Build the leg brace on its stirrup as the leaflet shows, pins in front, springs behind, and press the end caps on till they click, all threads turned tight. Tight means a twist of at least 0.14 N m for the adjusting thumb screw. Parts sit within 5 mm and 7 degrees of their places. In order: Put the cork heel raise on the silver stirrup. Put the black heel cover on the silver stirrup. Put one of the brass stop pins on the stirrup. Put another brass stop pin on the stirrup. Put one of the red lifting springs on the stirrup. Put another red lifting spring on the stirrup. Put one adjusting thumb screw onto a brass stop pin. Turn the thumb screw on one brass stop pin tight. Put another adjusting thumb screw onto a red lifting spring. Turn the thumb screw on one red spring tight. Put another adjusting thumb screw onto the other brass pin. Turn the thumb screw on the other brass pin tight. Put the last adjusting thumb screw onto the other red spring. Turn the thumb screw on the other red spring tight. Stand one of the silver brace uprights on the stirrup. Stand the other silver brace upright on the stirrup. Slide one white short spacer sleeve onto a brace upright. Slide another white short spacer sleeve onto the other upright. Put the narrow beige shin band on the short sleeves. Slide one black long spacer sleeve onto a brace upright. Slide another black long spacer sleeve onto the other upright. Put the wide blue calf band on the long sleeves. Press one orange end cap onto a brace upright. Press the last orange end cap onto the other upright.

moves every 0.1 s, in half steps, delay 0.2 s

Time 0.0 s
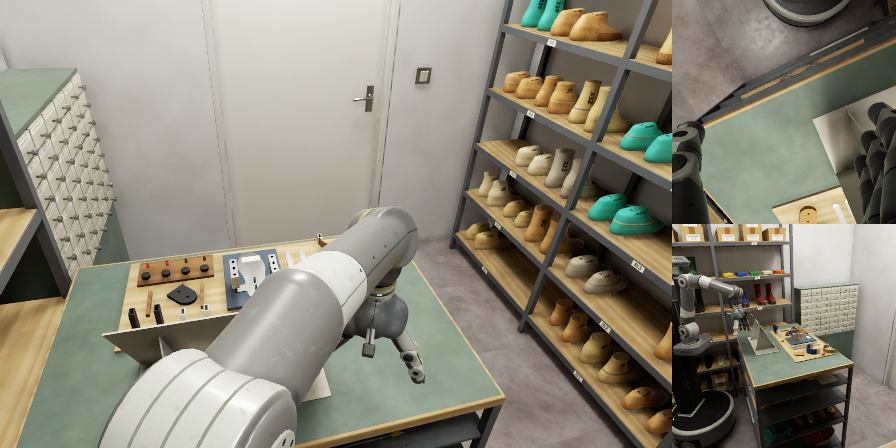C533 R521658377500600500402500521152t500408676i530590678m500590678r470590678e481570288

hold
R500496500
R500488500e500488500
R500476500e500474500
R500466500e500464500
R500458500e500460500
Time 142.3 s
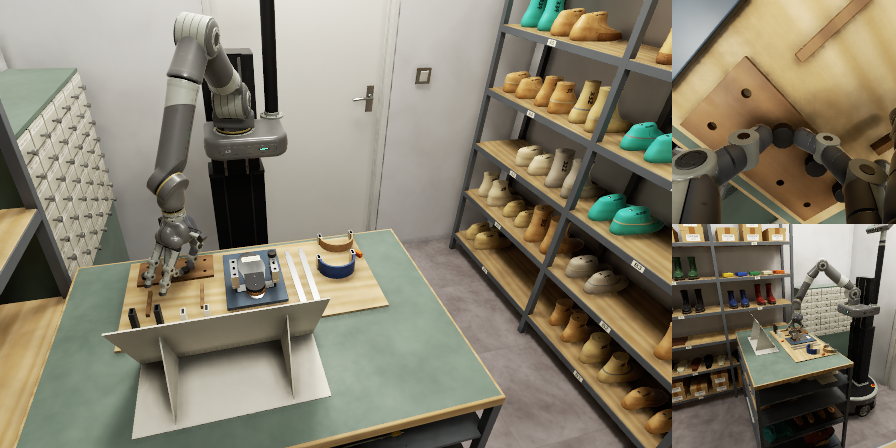C533 R396703497500600500451500413019t500477676i530604672m500519678r470606671e412552552

R534426493501460499500i500495502r500499500
R550434489500444500500i500496502r500498501
R561448487500426500500i500496501r500496502
R566460486501414501500
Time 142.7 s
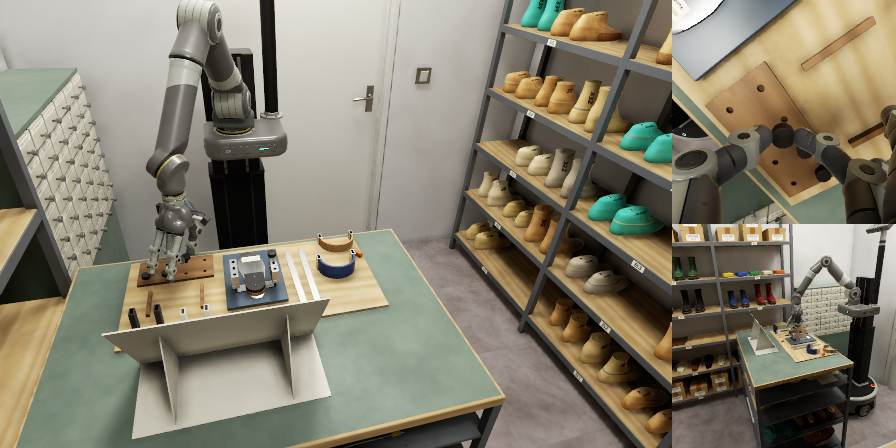C533 R401688496500600500473500404019t500477676i530598675m500519678r470603673e413543561

R561472487503408500500
R559478487501406499500i500499501r500498501
R556484487500404500500
R553488487500404500500
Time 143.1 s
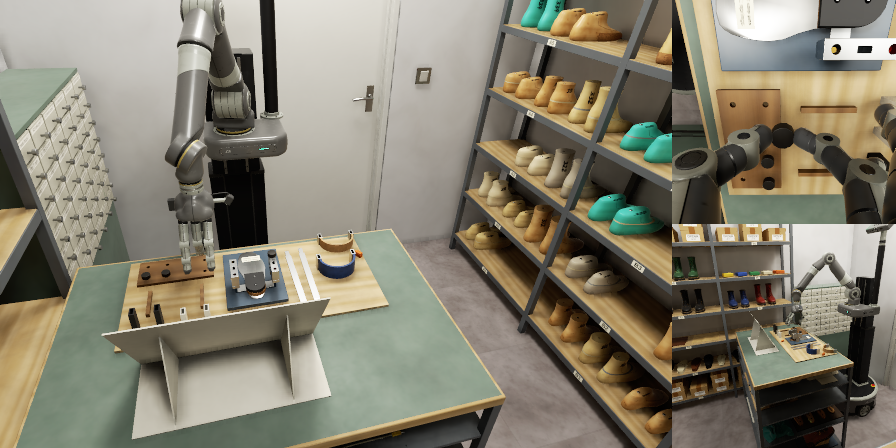C533 R415680493500600500539500408019t500477676i530595676m500519678r470599675e413541564

R551492488500404500500
R550494489500406500500
R553496487500406500500
R556498487501406499500
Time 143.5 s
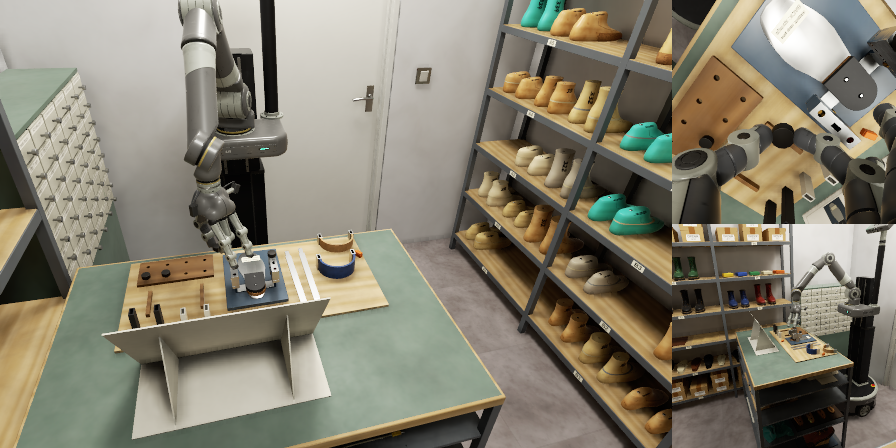C533 R427677491500600500591500459019t500477676i530595677m500519678r470598675e411543562

R559500484501406499500
R563500486499406499500
R573502482499408499500
R581506479500414500500
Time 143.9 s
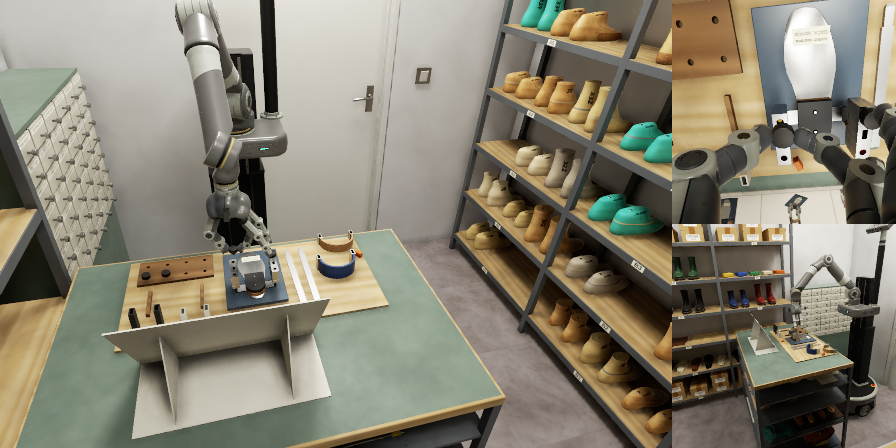C533 R439677487500600501595500530019t500477676i530594677m500519678r470598675e411546558

R587512477500430500500
R584514479499448499500
R563512486499468499500
R540510490499484499500
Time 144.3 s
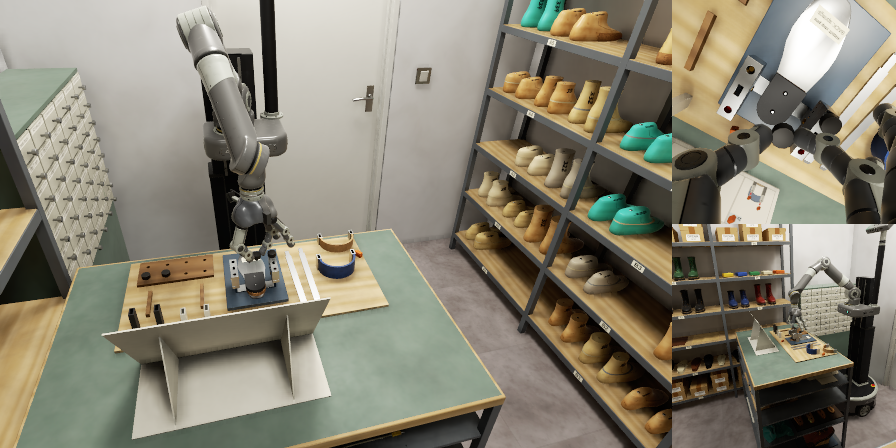C533 R458679483500600501561500579019t500477676i530594677m500519678r470598675e416554550

R517506495
hold
hold
R500498500500498500500
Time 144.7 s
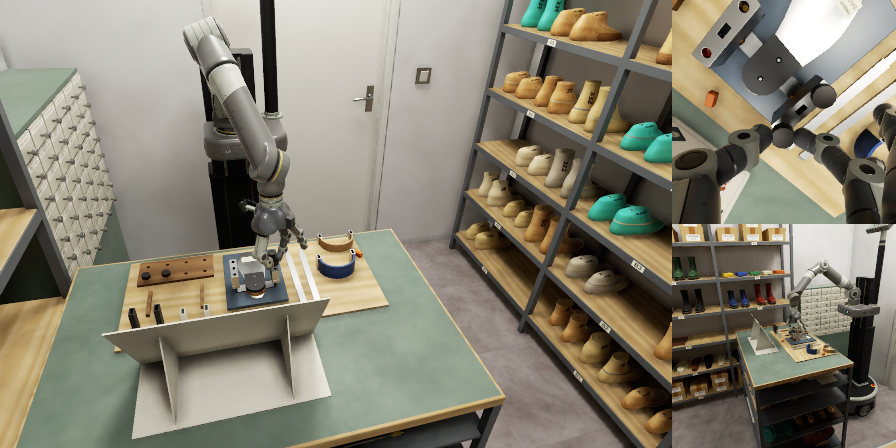C533 R465681481500600500552500585019t500477676i530594677m500519678r470598675e418557548

hold
R500504500
R500508503
R503510503499498501500
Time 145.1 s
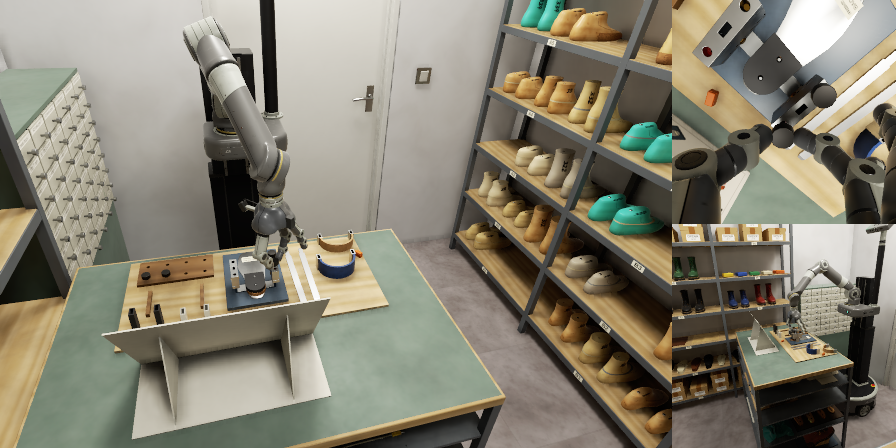C533 R465681481500600500551500586019t500477676i530594677m500519678r470598675e418557548

R501512501
R501510501
hold
hold
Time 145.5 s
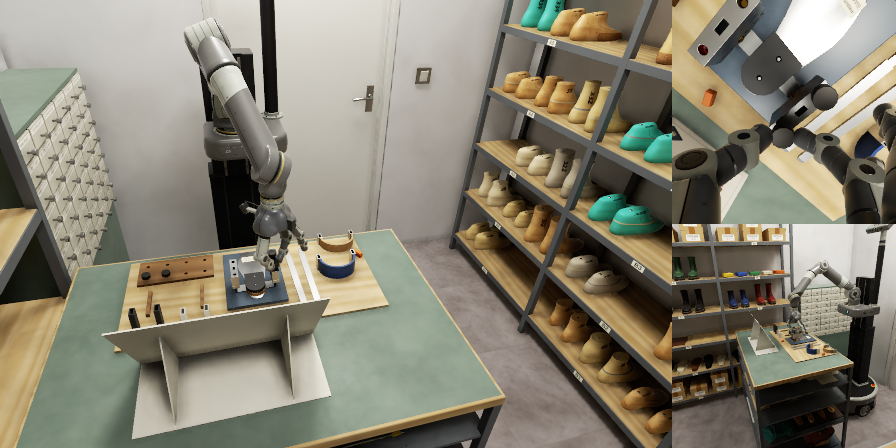C533 R465683481500600500550501586019t500476676i530594677m500519677r470598675e419558548

R500502500500530500500
R499500499501562499500
R499500499501584499500
R500502500500596500500
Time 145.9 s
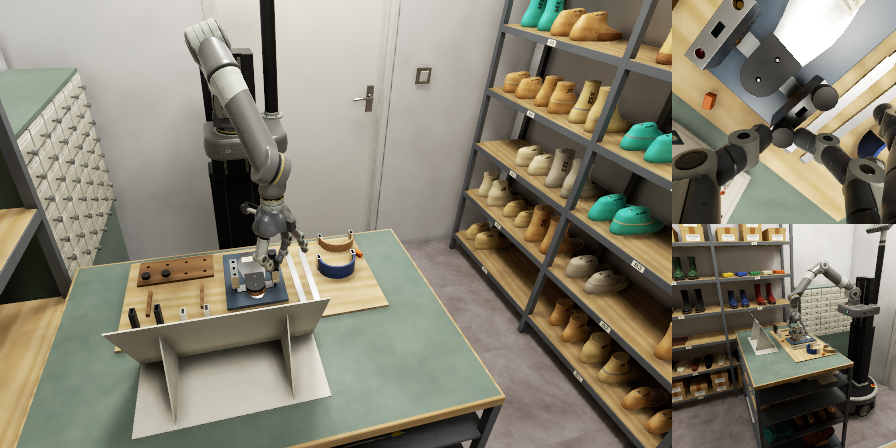C533 R465683481500600500563500577019t500476676i530594677m500519677r470598675e420557548

R500500500499600501500
R500500500500600500500
R500502500500600500500
R500500500500600500500
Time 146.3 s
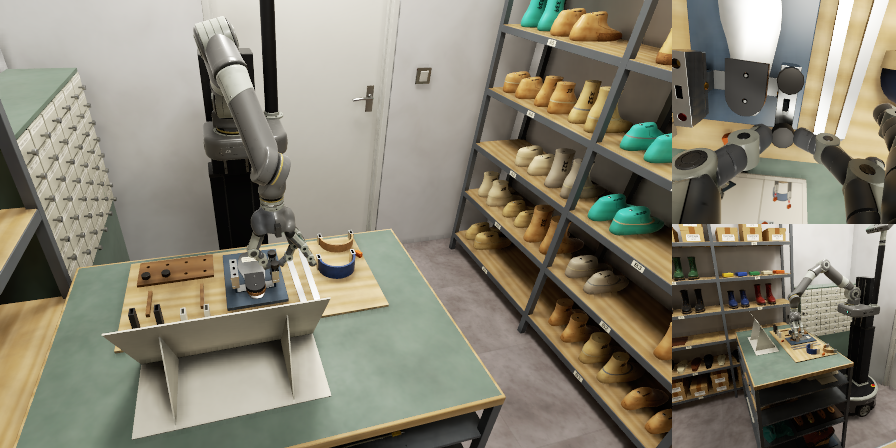C533 R465683481500600500599500515019t500476676i530594677m500519677r470598675e426555551

R500500500500600500500
R500502500500600500500
R500500500500600500500
R500500500500600500500
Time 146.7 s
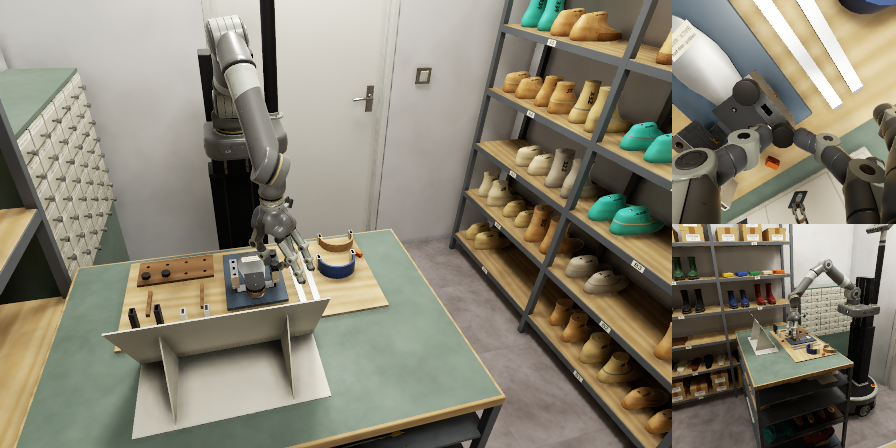C533 R465683481500600500581500441019t500477676i530594677m500519677r470598675e433554553

R500502500500602500500
R500500500500602500500
R500500500500600500500
R500502500500598500500t500508497m500490497r500499500
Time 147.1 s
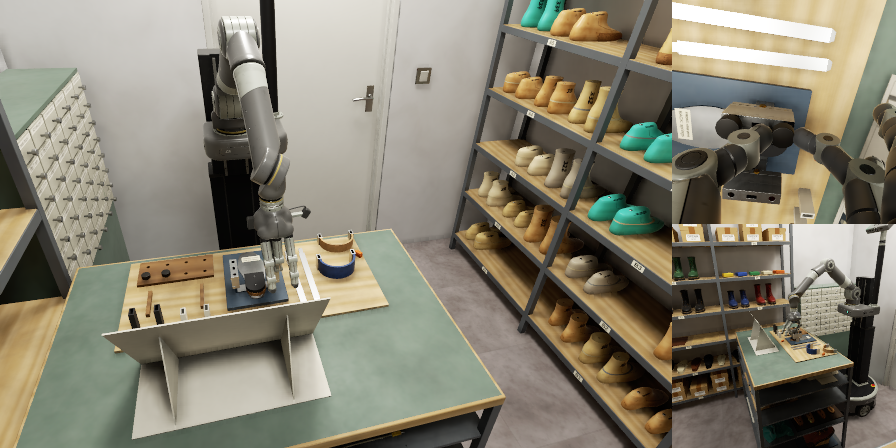C533 R465683481500600500516500401019t500477676i530594677m500519677r470598675e440554555

R500502500500600500500e527504508
R500500500500600500500
R500500500500600500500r500497501
R500502500500600500500
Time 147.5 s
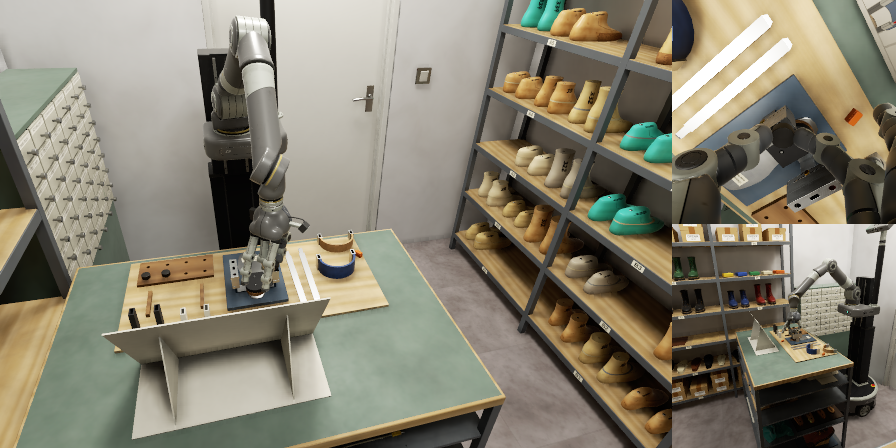C533 R465683481500600500442500419019t500477676i530594677m500519678r470597675e447555558

R500502500500600500500
R500500500500600500500
R500502500500600500500
R500502500499600501500
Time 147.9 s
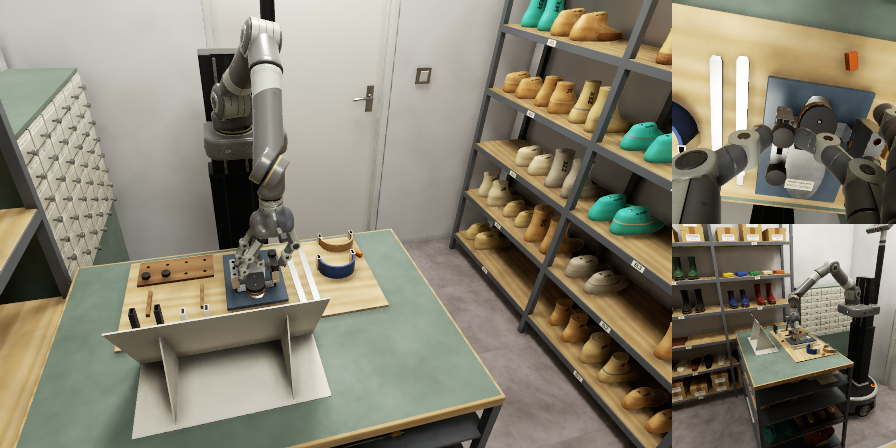C533 R465683481500600500401500483019t500477675i530594677m500519678r470595676e455557561

R500500500499600501500
R500502500500600500500
R500502500500600500500
R500500500500598500500
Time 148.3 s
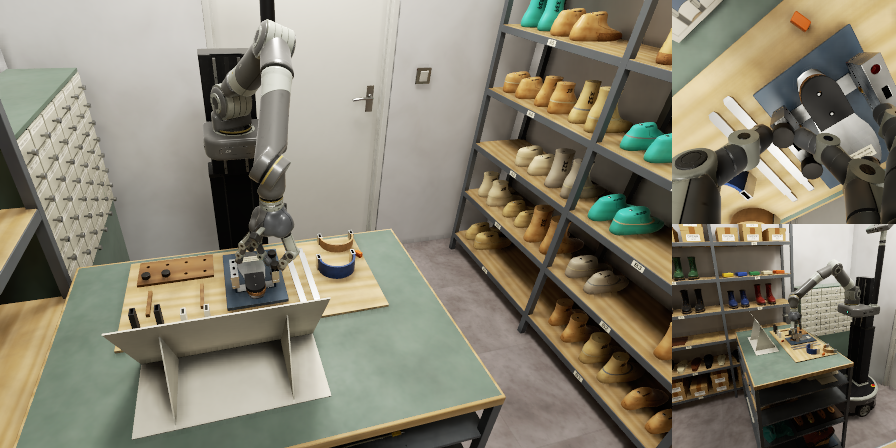C533 R465683481500600500418500557019t500477675i530594677m500519678r470594676e463560564

R500502500500586500500
R500502500500570500500
R500500500500540500500
hold
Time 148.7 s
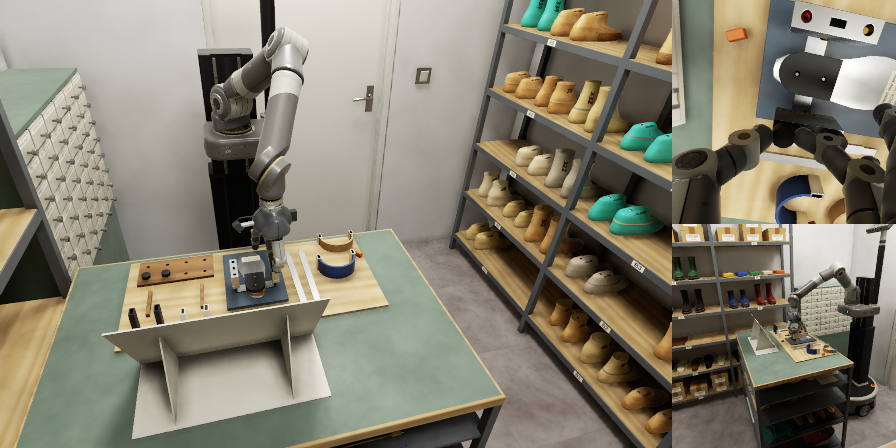C533 R465683481500600500474500597019t500477675i530594677m500519678r470594676e470565566

hold
Rt500506498m500492498
Rt500502499m500497499
Rt500499500m500501500
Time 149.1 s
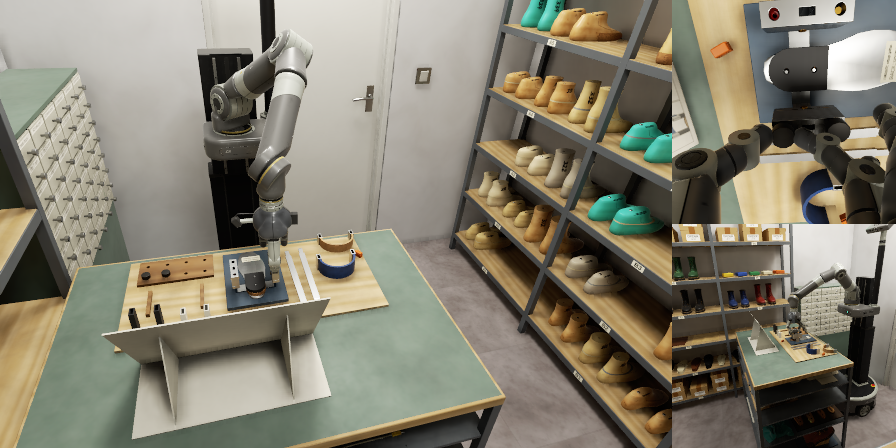C533 R465683481500600500485500599020t500476675i530594677m500520678r470594676e471565566

Rt500498500m500502500
Rt500497500m500503500
Rt500496500m500503500
Rm500503500
Rt500499500i500513493m500503500r500513494
R499500499500496500500t500499500i500519490r500520489
R497500500500472500500i500523486r500523485
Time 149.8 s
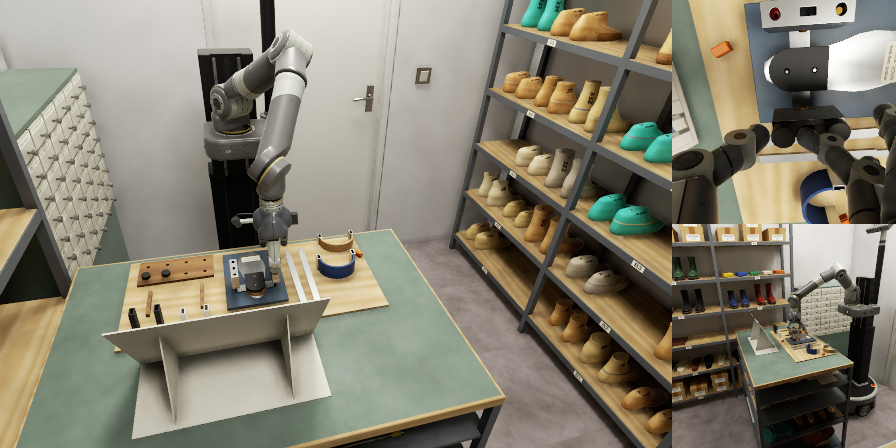C533 R465683481500600500485500599028t500472676i530595677m500524678r470595676e471565566

R499500501500442500500i500515489m500501500r500518487
R500500500500418500500i500511491r500512491
R500500500500404500500i500509492r500507494
R500500500500400500500i500508493
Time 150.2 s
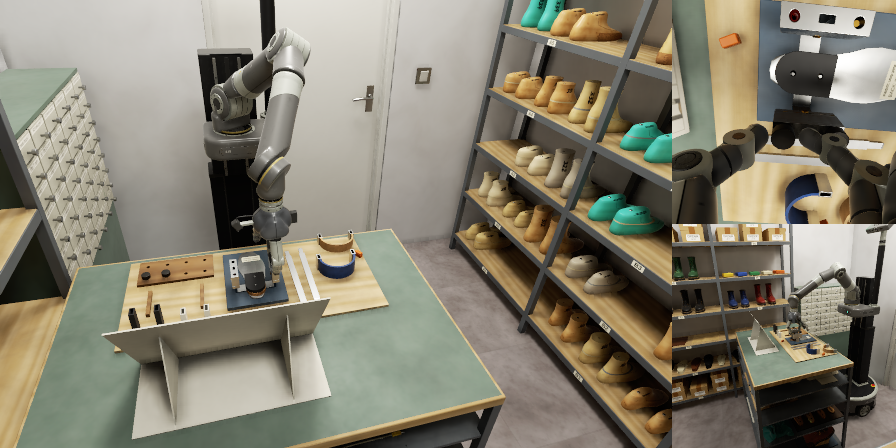C533 R465683481500600500455500590030t500472676i530616664m500526678r470619661e467562565

R499498499500400500500r500501499
R500498500500400500500i500505496r500505496
R500500500500400500500r500505496
R500500500501400499500i500503497
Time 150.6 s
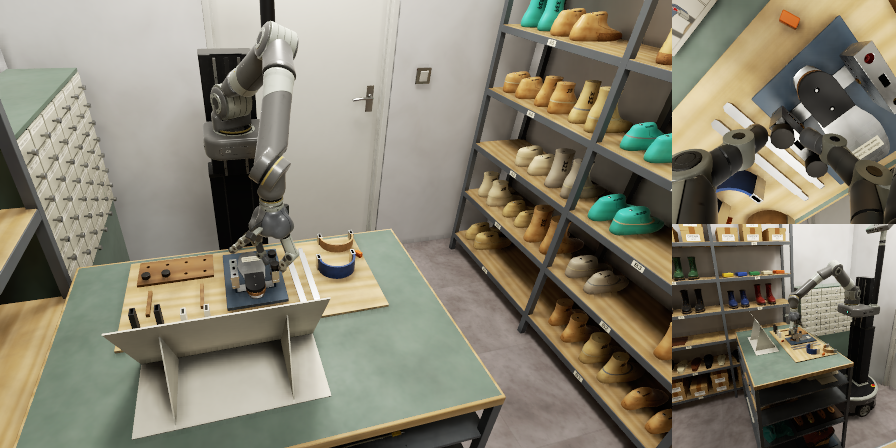C533 R465683481499600500406499533031t500472676i530621660m500526678r470621661e459558562

R500500497501402499500
R499500499500402500500
R500500500500400500500
R503498500501400499500
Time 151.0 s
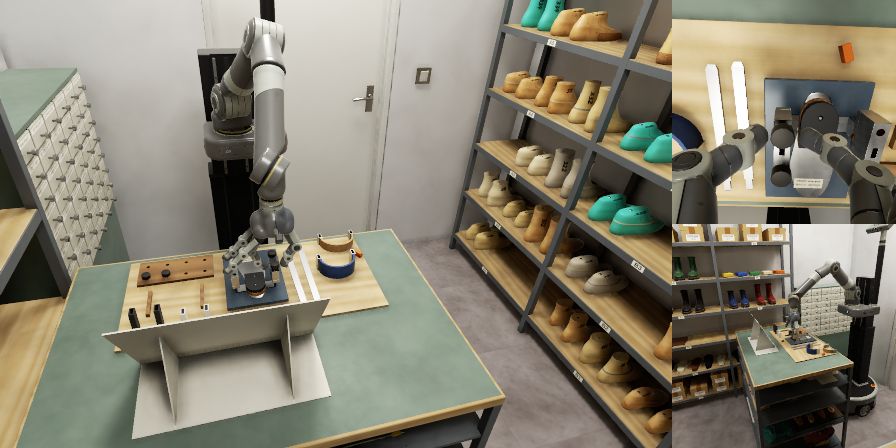C533 R465684480500600500410500457031t500472676i530625657m500526678r470624658e451556559

R501498499501400499500
R500500500500402500500
R500500500500402500500
R500500500500400500500
